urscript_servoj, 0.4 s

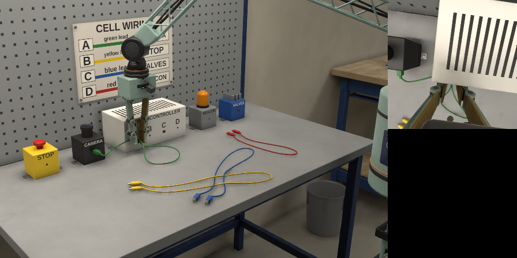R joints 52 64 71 0 44 38, 631 -761 62, 0 -1 -100, -100 0 0, 28. Torso joints 280. Base. Camera 1589 652 711, -62 -71 -34, -75 66 0
servoj([0.9026, 1.1188, 1.2405, -0.0016, 0.7760, 0.6716])
rq_move(214)
set_torso([0.280])
set_base([0.000, 0.000, 0.0000])

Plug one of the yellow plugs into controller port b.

servoj([0.9011, 1.1038, 1.2469, -0.0006, 0.7854, 0.6598])
rq_move(203)
set_base([0.000, 0.000, -0.0001])
